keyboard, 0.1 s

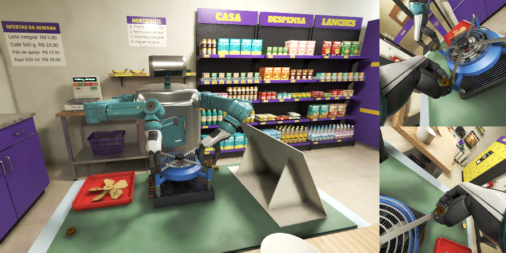R -121 341 623, 0 100 0, 2 0 -100, 19, tips 14 26 124, 24 59 126, 6 62 125. L 74 342 666, 0 100 -1, 93 0 36, 19, tips 15 -30 124, 24 -64 125, 6 -63 125. Base. Camera 1291, 0 28 96, 100 1 0

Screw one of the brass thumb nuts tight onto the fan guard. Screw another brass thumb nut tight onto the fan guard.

R> r1 x15 L> x15
